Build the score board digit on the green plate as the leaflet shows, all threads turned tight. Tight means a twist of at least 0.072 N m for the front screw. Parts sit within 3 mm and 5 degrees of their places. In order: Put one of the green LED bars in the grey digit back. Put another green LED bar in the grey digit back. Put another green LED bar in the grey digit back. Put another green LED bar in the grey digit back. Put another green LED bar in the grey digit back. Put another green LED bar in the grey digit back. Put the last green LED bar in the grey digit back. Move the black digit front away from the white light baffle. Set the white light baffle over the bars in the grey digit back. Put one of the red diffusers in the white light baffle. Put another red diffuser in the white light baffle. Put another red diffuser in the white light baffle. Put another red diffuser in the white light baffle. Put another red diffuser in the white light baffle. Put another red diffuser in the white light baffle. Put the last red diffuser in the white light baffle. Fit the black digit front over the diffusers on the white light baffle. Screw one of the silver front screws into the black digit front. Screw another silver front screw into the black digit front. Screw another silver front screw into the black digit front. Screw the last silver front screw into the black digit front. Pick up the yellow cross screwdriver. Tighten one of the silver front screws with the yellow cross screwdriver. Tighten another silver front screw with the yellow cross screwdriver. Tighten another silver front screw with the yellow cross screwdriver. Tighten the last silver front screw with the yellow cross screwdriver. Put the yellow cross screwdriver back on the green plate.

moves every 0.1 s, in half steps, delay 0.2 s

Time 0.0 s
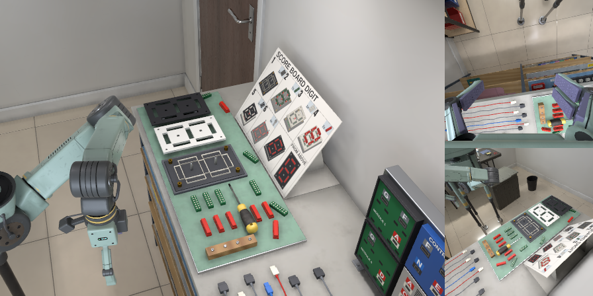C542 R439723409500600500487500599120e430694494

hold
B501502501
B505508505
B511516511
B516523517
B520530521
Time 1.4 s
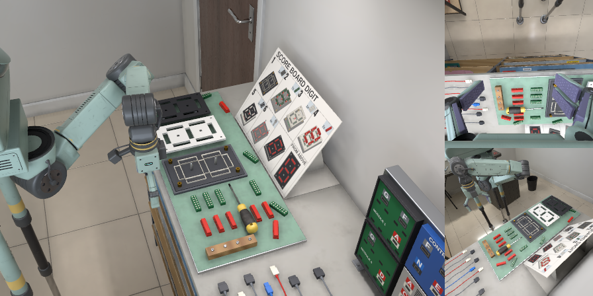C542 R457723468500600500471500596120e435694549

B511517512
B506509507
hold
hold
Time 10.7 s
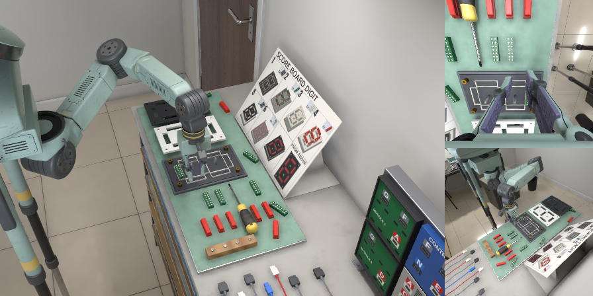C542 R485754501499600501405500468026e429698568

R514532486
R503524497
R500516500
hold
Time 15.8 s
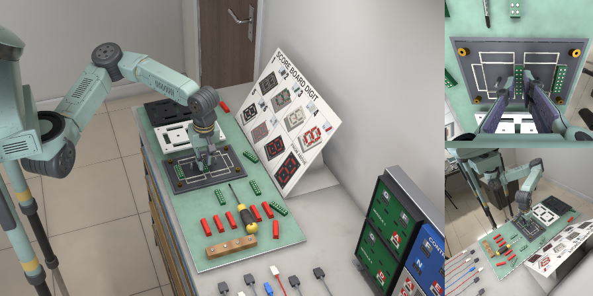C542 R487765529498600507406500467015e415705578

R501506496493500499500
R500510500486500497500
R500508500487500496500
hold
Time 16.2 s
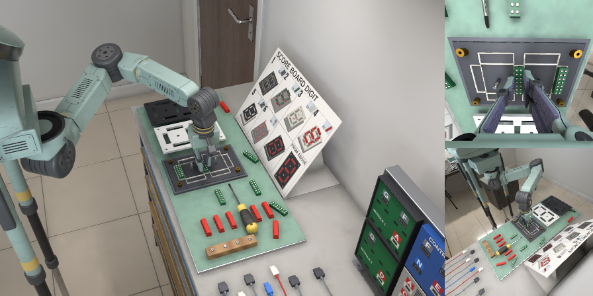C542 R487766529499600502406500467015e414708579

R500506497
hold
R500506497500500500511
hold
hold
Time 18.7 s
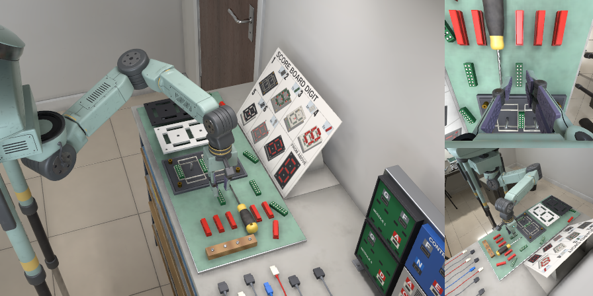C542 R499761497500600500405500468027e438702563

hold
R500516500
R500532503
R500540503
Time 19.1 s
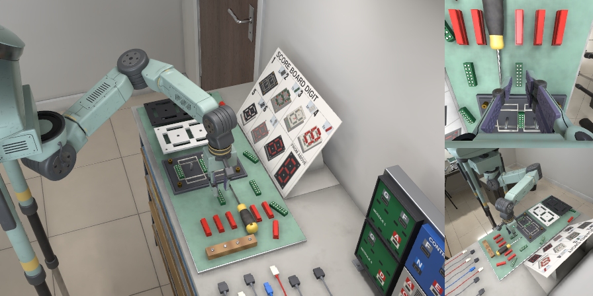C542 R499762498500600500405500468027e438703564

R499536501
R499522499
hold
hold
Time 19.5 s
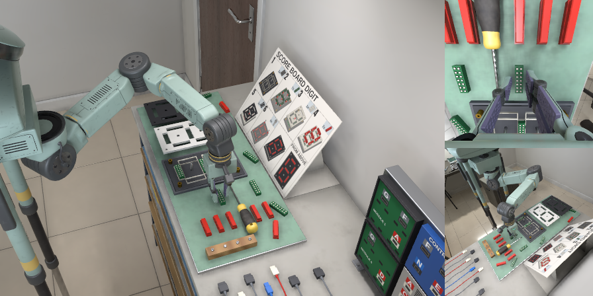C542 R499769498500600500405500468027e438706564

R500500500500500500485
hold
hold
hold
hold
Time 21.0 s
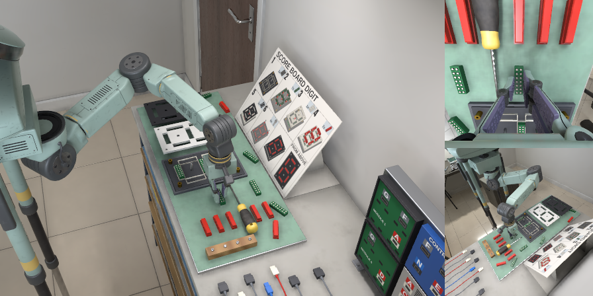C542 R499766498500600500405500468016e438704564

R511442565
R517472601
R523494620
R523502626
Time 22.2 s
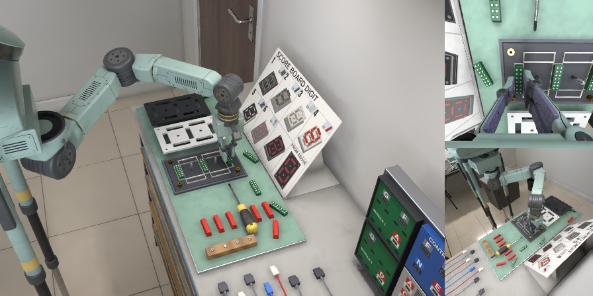C542 R506763535500600500405500468016e425708574

hold
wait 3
R501500499
hold
hold
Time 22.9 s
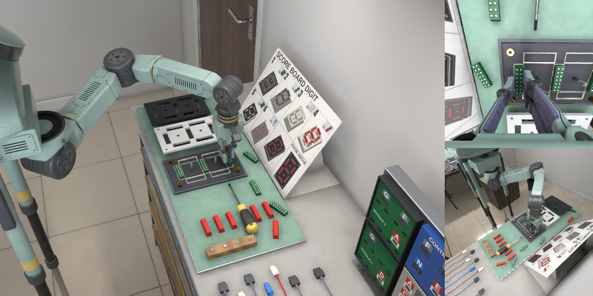C542 R506764535500600500405500468016e424708574

hold
R499502501506500503500
R499506501513500504500
R499510501511500503500
R499510501
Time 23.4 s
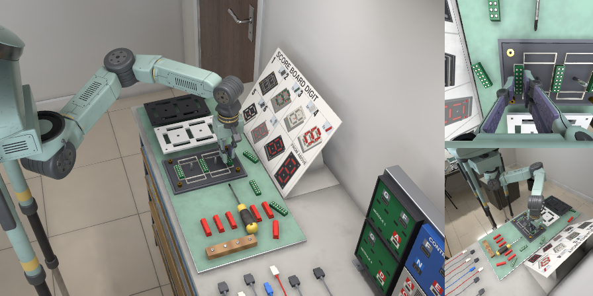C542 R506764535499600503405500468016e426707573

R500506497
R503504494
R501508496493500499500
R500510500486500497500
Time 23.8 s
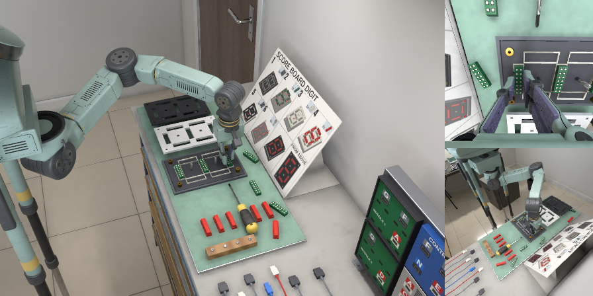C542 R506766535498600507405500468016e427707573

R500508500487500496500
hold
hold
R500504497500500500511
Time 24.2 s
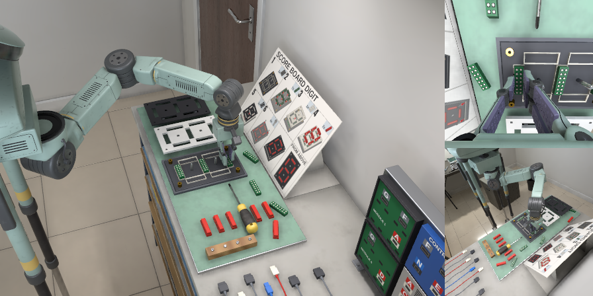C542 R506767535500600500405500468016e424709575

hold
hold
hold
R501500501
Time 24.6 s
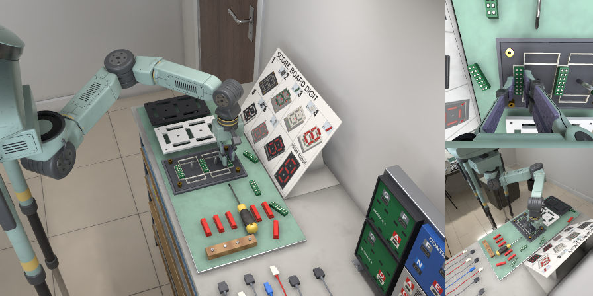C542 R506767535500600501405500468022e425709575

R500484500
R501466499
R508446503500496500500
R520434506500488500500
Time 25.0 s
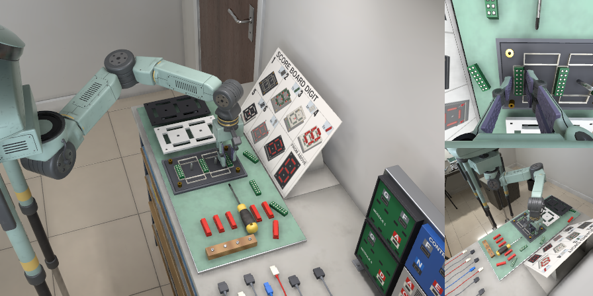C542 R506765535500600500405500468027e425708574

R548446518500472500500
R572472525500458500500
R579502526500456500500
R568522523500462500500
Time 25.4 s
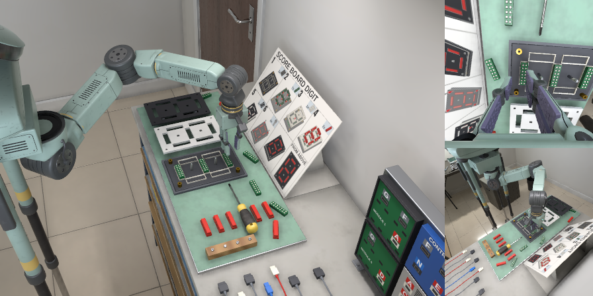C542 R513754537500600500411500455027e431703569

R542532515500476500500
R518532507501490499500
R504524501
R500514500
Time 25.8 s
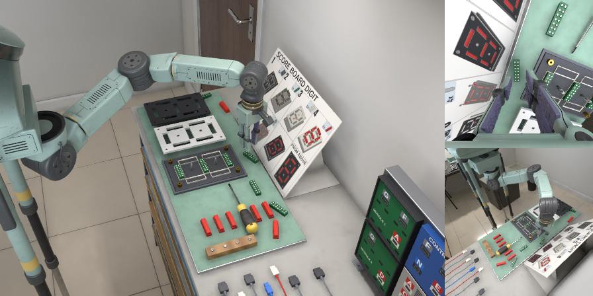C542 R524758541499600500423499436027e438706565

R500508500
hold
hold
hold
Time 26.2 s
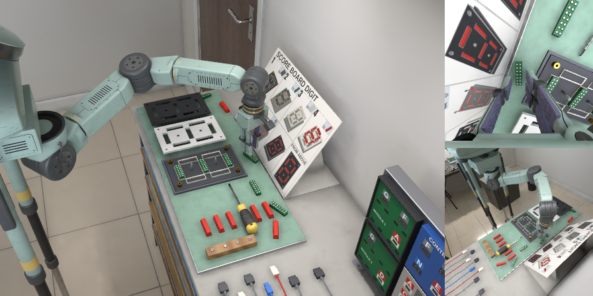C542 R525761541500600500423500436027e438707565

R499516501
R497532506
R497540506
R500536503
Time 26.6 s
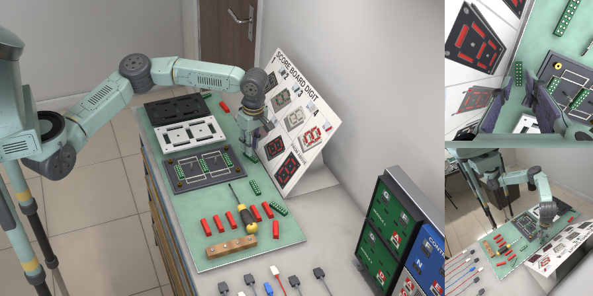C542 R524764542500600500423500436027e437708566

R500524500
hold
hold
R500498500500500500484
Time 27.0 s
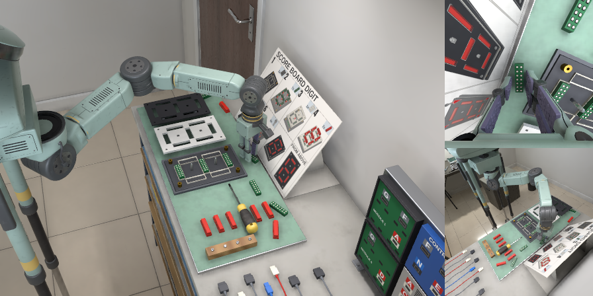C542 R524769542500600500423500436027e437711567

hold
hold
hold
hold
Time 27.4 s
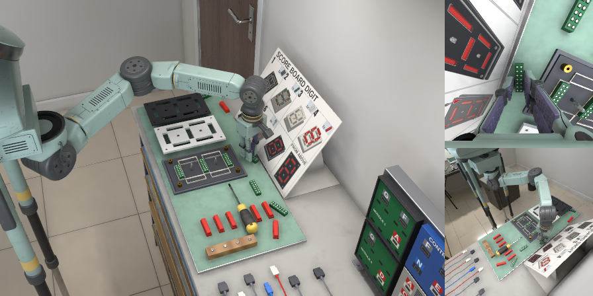C542 R524769542500600500423500436016e437711566

hold
R500500500500500500494
hold
hold
hold
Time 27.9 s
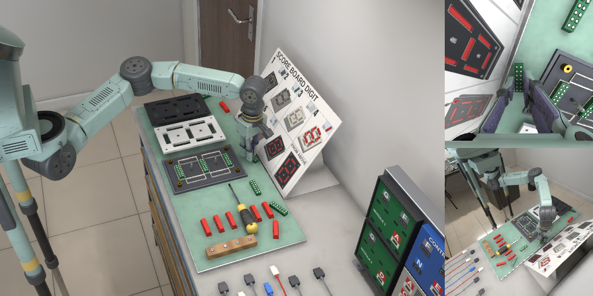C542 R524769542500600500423500436016e437711566

hold
R500484500
R499464499
R496436496500494500500
R490422493500486500500
R476438481500468500500
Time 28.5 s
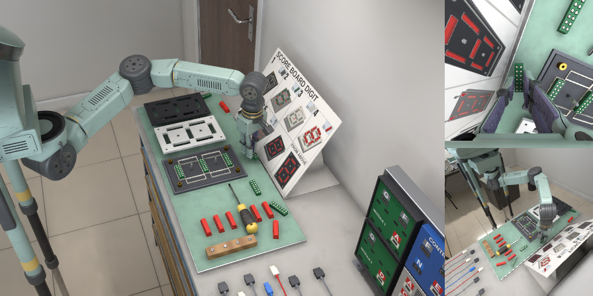C542 R524762542500600500424500434016e437707566

R461470468500450500500
R451492458500436500500e469484517
R450498460499432501500
R447500457499428501500
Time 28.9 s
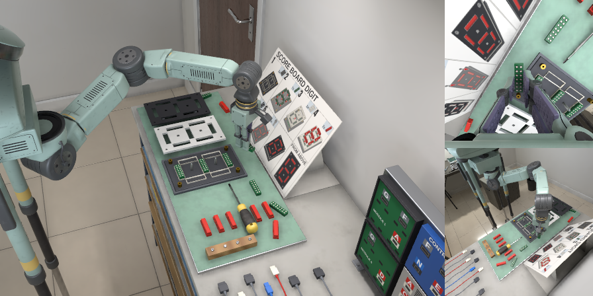C542 R517753536501600501449501414016e432701567

R447500457499428501500
R445500455499426501500e473488512
R448504458499430501500e479504515
R458520466500442500500e484508513
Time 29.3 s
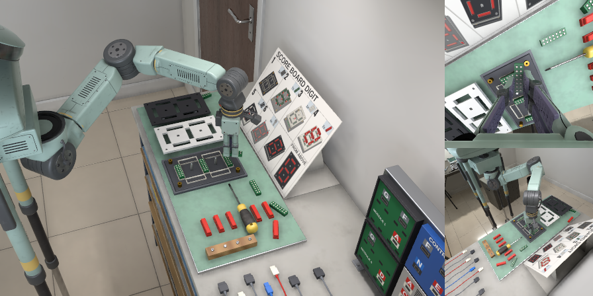C542 R505753527500600500499500400016e426697570

R469536474500456500500
R483542486499474501500
R493540496
R499528499
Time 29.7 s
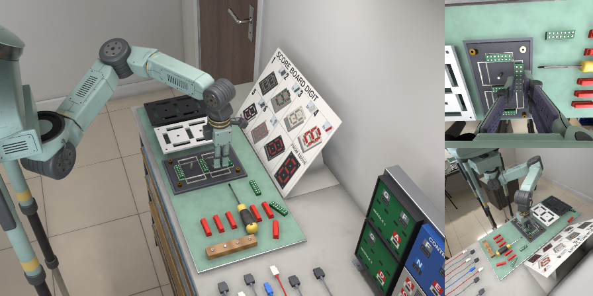C542 R499759521500600500531500405016e424698572

R500514500
hold
R500502500
hold
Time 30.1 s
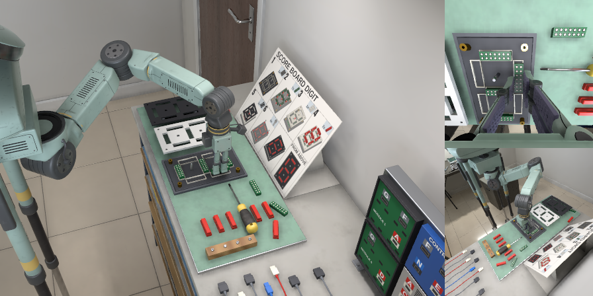C542 R498763521500600500532500405016e424700572

hold
hold
R500504500497500506500
R500508500496498513500
R500510500497498511500
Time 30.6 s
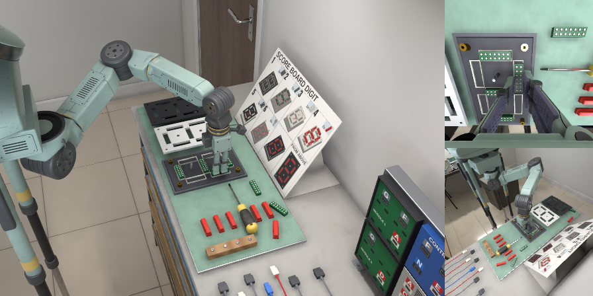C542 R498763521498600499532500405016e424701572

R501510501
R503506503
R506504503
R503508500501500493500
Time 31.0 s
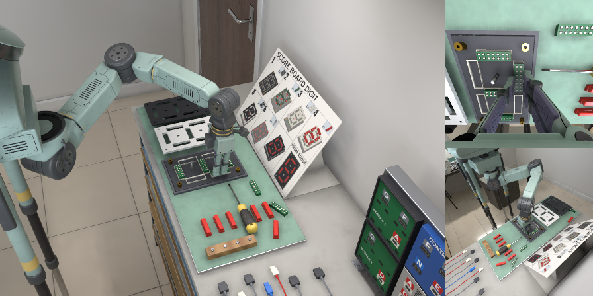C542 R499765521494600498533500406016e426702571

R499510499504500487500
R499508499504500487500
hold
hold
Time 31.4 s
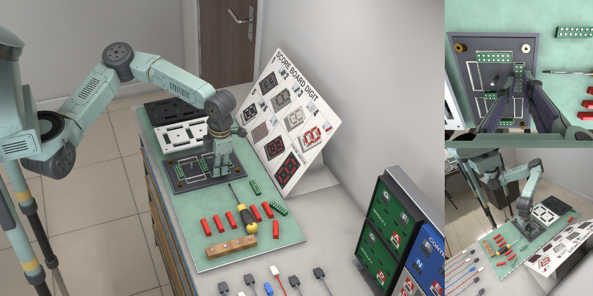C542 R499766522500600500533500405016e424701572

R501506499500500500511
hold
hold
hold
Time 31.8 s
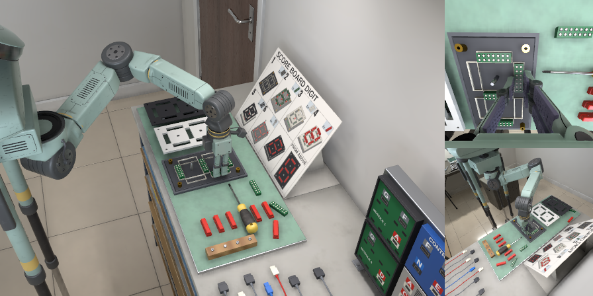C542 R499767521500600500532500405020e425702572

R499498501
R499480501
R501460499500500500540
R513440490500496500540
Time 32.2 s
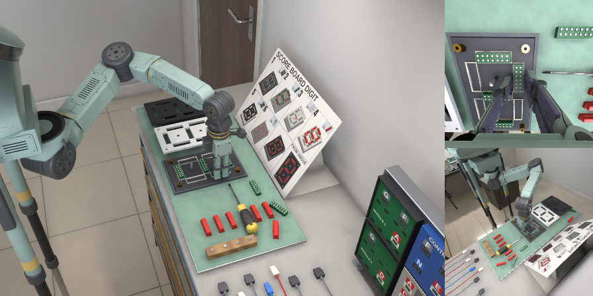C542 R499766521500600500533500405027e424701572

R530434476500492500540
R559452454500484500538e563500458
R584478435500478500500e591520442
R599498423500472500500e600520425
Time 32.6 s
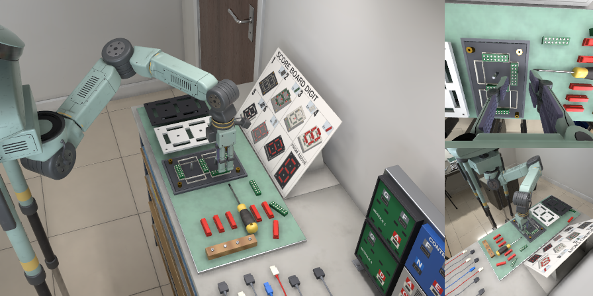C542 R505753516500600500538500408049e430697567

R606502419500470500500
R604500418499470499500
R604502418500472497500
R596510426500474497500
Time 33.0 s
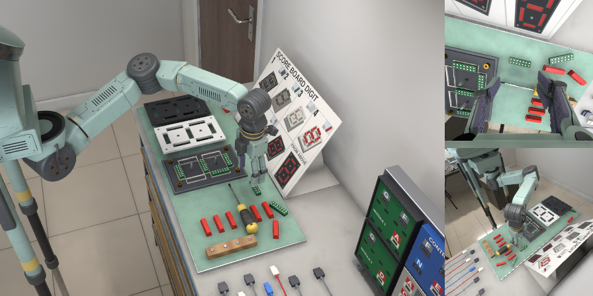C542 R526753500499600500556500417070e451700548

R580522439501478499500
R550532465501486499500
R523534483501494496500
R509528497
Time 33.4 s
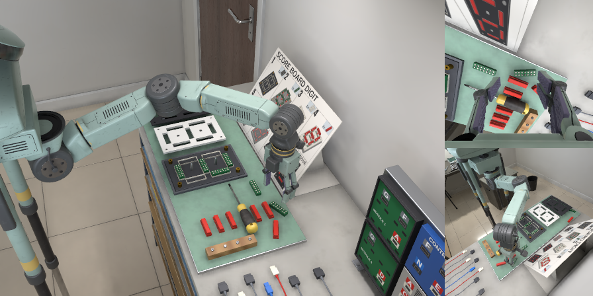C542 R542757487498600500568501427070e463705528

R503516500
hold
R500504500
hold
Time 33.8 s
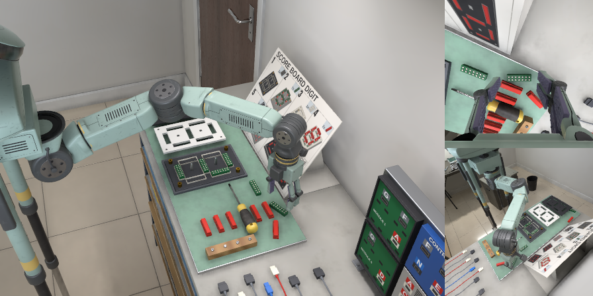C542 R543761487500600500569500427070e463706529

hold
hold
R500482500
R500468500499506501460
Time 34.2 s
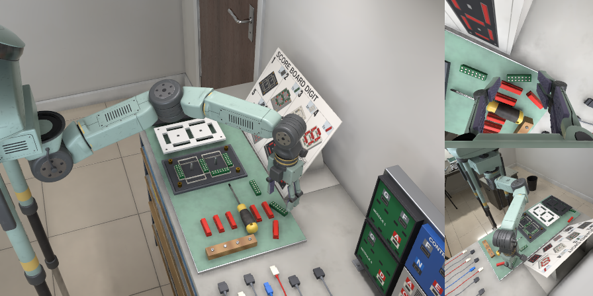C542 R543761487500600500569500427070e463706529

R500462497500526500460
R501468496500546500460
R506480494500562500460
R506494494500570500465
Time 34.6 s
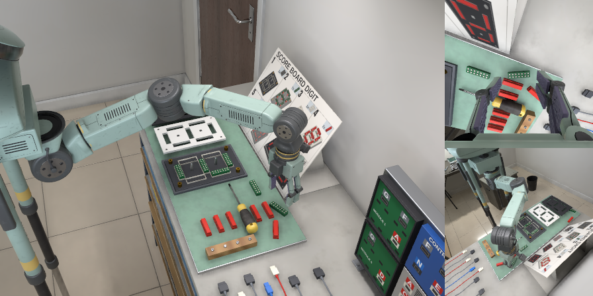C542 R543754486500600500555500417059e463704527

R504502490500576500500
R503502492500576500500
R504500493500576500500
R506500494500578500500
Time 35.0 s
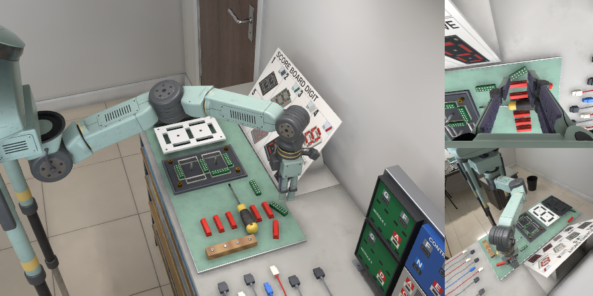C542 R544753485500600500506500400025e464705525

R506500492500578500500
R506502492501576499500
R504508493501570499500
R503518494500560500500
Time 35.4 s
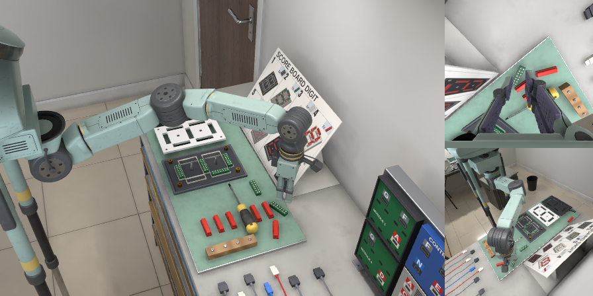C542 R545753483500600500452500412024e465706523

R501530496500538500500
R501534499500518500500
R501526501
R500514500
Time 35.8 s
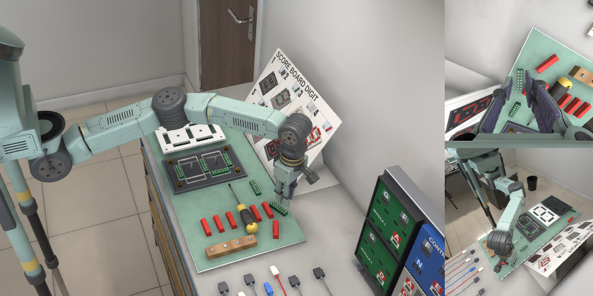C542 R546759482500600500428500431024e466709523

R500506500500500500500
R500502500
R500502500
hold
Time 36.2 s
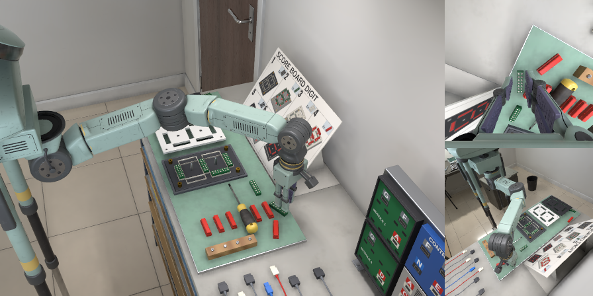C542 R546761483500600500428500431024e466710524

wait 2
R500510500
R500520497
R500528497
R500528497
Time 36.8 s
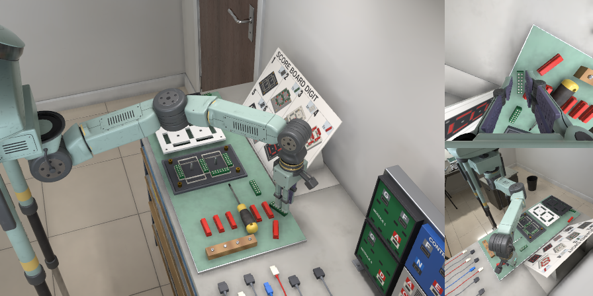C542 R546763482500600500428500431024e466711524

R500526500
R500522500
R500514500
hold
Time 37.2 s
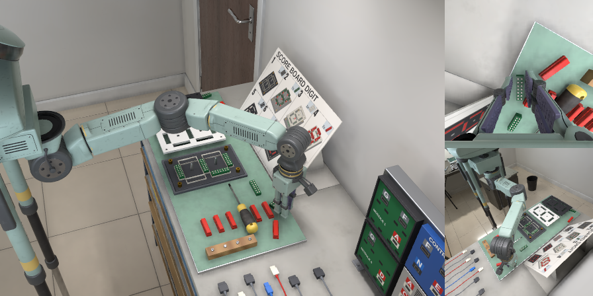C542 R546768482500600500428500431024e467714525

hold
R500500500500500500487
hold
hold
hold
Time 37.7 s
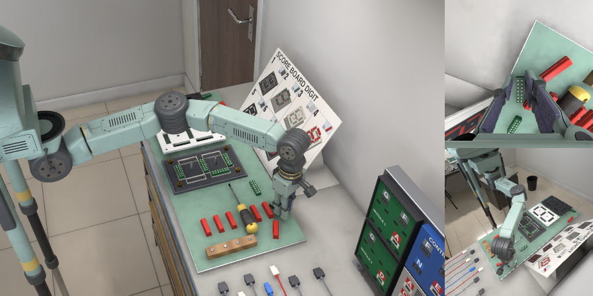C542 R546769482500600500428500431021e467714525

hold
hold
R500500500500500500494
hold
hold
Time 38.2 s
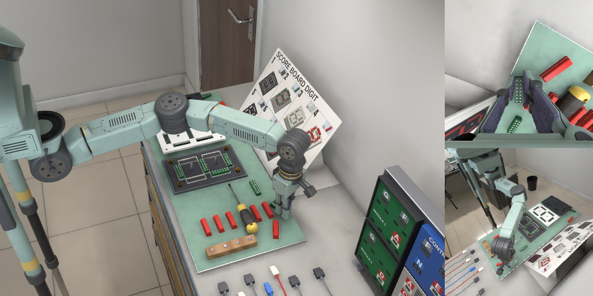C542 R546769482500600500428500431016e467714525

hold
hold
R500482500
R499464501
R493438504500498500500
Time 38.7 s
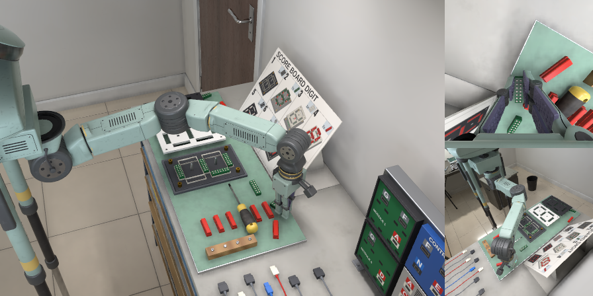C542 R546768482500600500428500431016e467713525

R484426510500492500500
R459438524500478500500
R430466540500462500500
R409488555499450501500
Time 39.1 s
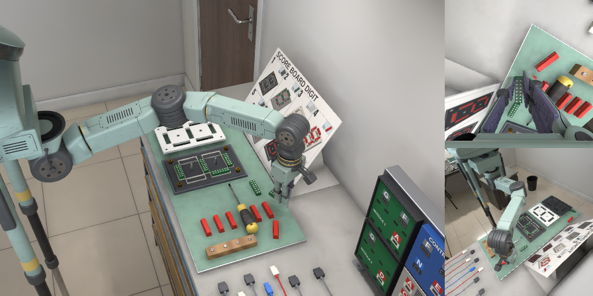C542 R542755484501600500433501426016e464706528

R396498562499444501500
R393502562500442503500
R392502561499442504500
R393500562499442504500
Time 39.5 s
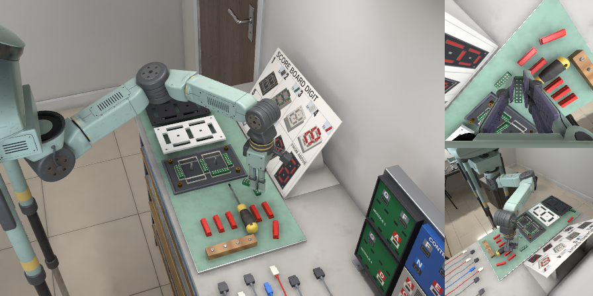C542 R522753496502600500466501406016e449701551

R389502564500440503500
R392502564500442503500
R396504560499444501500
R417520547499454501500
